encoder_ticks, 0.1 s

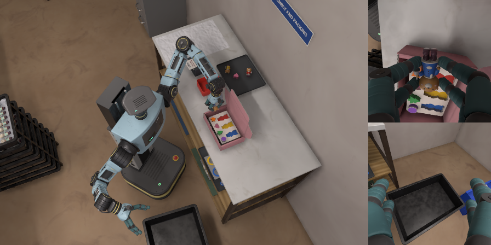R joints -29 24 79 141 88 -89 58, 317 -444 936, 84 13 -53, 27 -94 20, 112, tips 19 -66 131, 19 66 131, -19 66 131, -19 -66 131. L joints 19 119 -9 130 -58 80 92, 327 335 912, -1 -5 -100, 46 88 -5, 19, tips 19 18 130, 19 -17 130, -19 -22 131, -19 21 131. Torso joints 544. Base. Camera 668 -530 2519, -25 38 -89, 87 49 -3
1720,2327,2951,3658,3051,1039,2709,112,19,-66,131,19,66,131,-19,66,131,-19,-66,131,2261,3405,1946,3523,1384,2963,3097,19,19,18,130,19,-17,130,-19,-22,131,-19,21,131,544,0,0,2048

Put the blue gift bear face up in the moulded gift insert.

1720,2327,2951,3657,3052,1039,2708,112,19,-66,131,19,66,131,-19,66,131,-19,-66,131,2075,3460,2092,3460,1418,2890,3355,5,19,8,127,19,-2,124,-19,0,123,-19,0,123,544,0,0,2048
